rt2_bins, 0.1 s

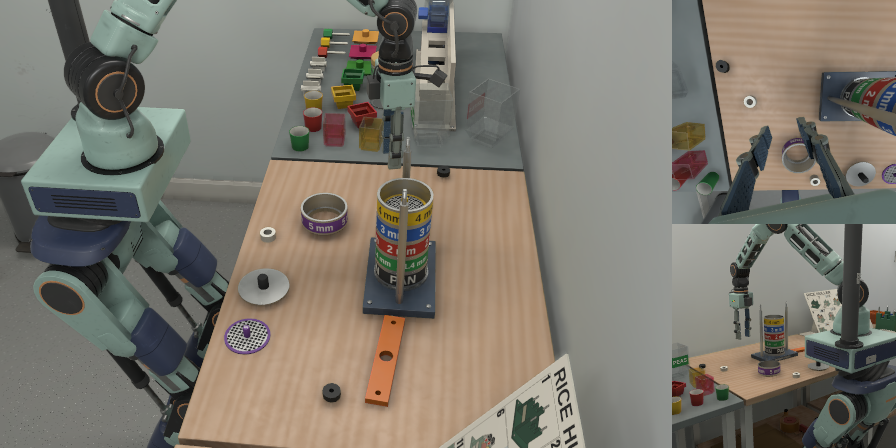R 518 158 161, -1 -1 -100, 26 -97 0, 47. Base. Camera 568 -1011 934, -11 76 -64, 99 12 -2

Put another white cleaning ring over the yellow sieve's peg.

0 136 141 118 129 128 130 168 128 128 128
